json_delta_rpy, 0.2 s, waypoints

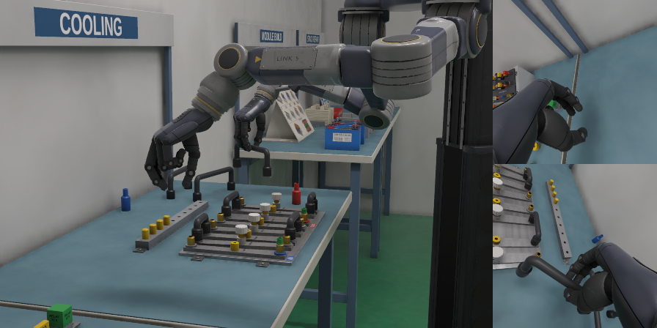R 319 -420 163, 0 0 -100, 93 36 0, 12, tips 15 32 124, 23 59 125, 6 58 125, -10 41 58, -22 41 52. L 622 186 198, 0 0 -100, -100 1 0, 26, tips 15 -26 124, 24 -67 126, 7 -68 126, -9 -40 65, -22 -38 59. Base. Camera 788 1361 440, -24 -95 -18, -97 25 0

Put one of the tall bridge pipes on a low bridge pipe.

{"right": {"position": {"x": 16.1, "y": 49.2, "z": 6.4}, "rotation": {"roll": 0.3, "pitch": 0.0, "yaw": -8.2}, "grip": 0.00, "thumb": {"thumb_x": 0.8, "thumb_y": 7.5, "thumb_z": -1.9}, "index": {"index_x": -0.6, "index_y": -3.5, "index_z": -1.0}, "middle": {"middle_x": -0.3, "middle_y": -4.0, "middle_z": -1.7}, "ring": {"ring_x": -0.1, "ring_y": 0.1, "ring_z": -0.1}, "little": {"little_x": 0.3, "little_y": 0.0, "little_z": -0.1}}, "left": {"position": {"x": -0.2, "y": 0.0, "z": 0.0}, "grip": 0.28, "thumb": {"thumb_x": 0.2, "thumb_y": -0.8, "thumb_z": 0.0}, "middle": {"middle_x": 0.0, "middle_y": -0.1, "middle_z": 0.0}, "ring": {"ring_x": 0.0, "ring_y": 0.0, "ring_z": -0.2}, "little": {"little_x": 0.4, "little_y": 0.1, "little_z": -0.5}}}
